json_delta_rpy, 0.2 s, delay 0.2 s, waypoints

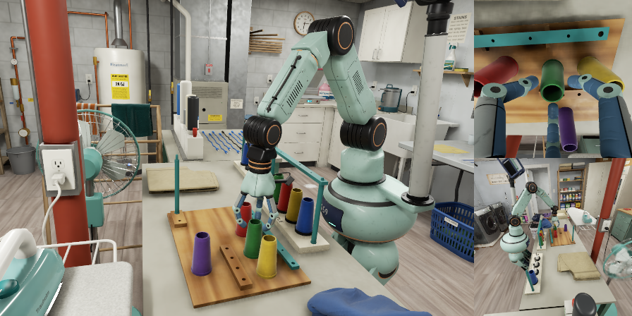R 416 196 111, -1 -1 -100, 48 88 -1, 50, tips 0 -33 146, 29 16 146, -29 17 146. Base. Camera 683 919 525, -26 -92 -29, -97 25 5

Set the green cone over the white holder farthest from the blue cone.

{"arm": {"position": {"x": 0.0, "y": -0.7, "z": -18.4}, "rotation": {"roll": 0.4, "pitch": -0.3, "yaw": -0.9}, "grip": 0.27, "thumb": {"thumb_x": 0.0, "thumb_y": 6.4, "thumb_z": 0.0}, "index": {"index_x": -4.8, "index_y": -2.4, "index_z": 0.0}, "middle": {"middle_x": 6.3, "middle_y": -3.2, "middle_z": 0.0}}}
